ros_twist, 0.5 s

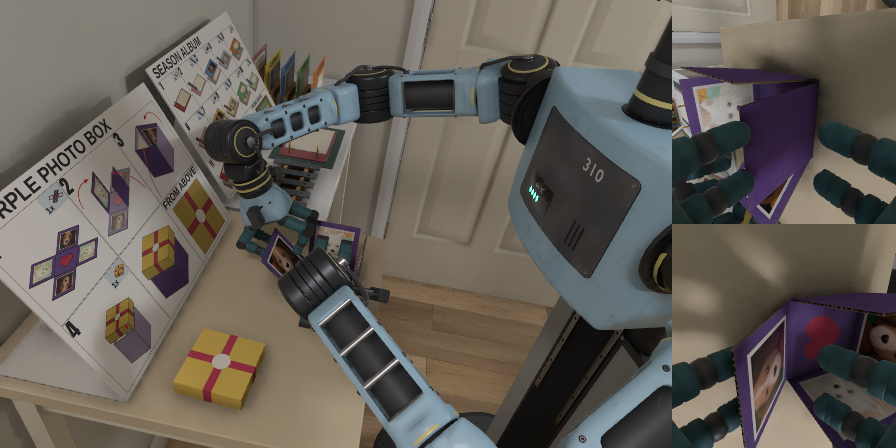R 457 -168 52, -41 13 -90, -86 28 43, 38, tips 19 -27 111, 19 27 112, -19 27 112, -19 -27 111. L 401 -74 67, -22 -69 -69, 22 65 -72, 39, tips 19 28 112, 19 -27 111, -19 -27 112, -19 28 112. Base. Camera 526 477 623, -17 -77 -61, -98 14 10

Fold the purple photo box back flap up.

right_twist: {linear: {x: -0.002, y: 0.000, z: 0.003}, angular: {x: 0.00, y: 0.01, z: 0.00}}
right_gripper: {position: 0.039}
right_thumb: {thumb_x: 0.000, thumb_y: 0.000, thumb_z: 0.000}
right_index: {index_x: 0.000, index_y: 0.000, index_z: 0.000}
right_middle: {middle_x: 0.000, middle_y: 0.000, middle_z: 0.000}
right_ring: {ring_x: 0.000, ring_y: -0.002, ring_z: 0.000}
left_twist: {linear: {x: 0.000, y: 0.000, z: 0.000}, angular: {x: 0.00, y: 0.00, z: 0.00}}
left_gripper: {position: 0.039}
left_thumb: {thumb_x: 0.000, thumb_y: 0.000, thumb_z: 0.000}
left_index: {index_x: 0.000, index_y: 0.000, index_z: 0.000}
left_middle: {middle_x: 0.000, middle_y: 0.000, middle_z: 0.000}
left_ring: {ring_x: 0.000, ring_y: 0.000, ring_z: 0.000}
cmd_vel: {linear: {x: 0.000, y: 0.000}, angular: {z: 0.000}}
